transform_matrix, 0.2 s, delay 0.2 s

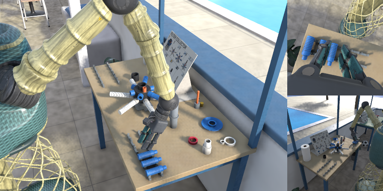R 464 -477 903, -44 13 -89, 27 96 1, 34. Base. Camera -61 -1192 1775, 48 67 -57, 80 -60 -2
matrix: -0.856 0.266 -0.443 0.464 0.234 0.964 0.127 -0.477 0.460 0.005 -0.888 0.903; gripper: 0.034
base: 0.000 0.000 0.000

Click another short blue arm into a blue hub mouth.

matrix: -0.857 0.266 -0.442 0.464 0.234 0.964 0.126 -0.478 0.459 0.004 -0.888 0.896
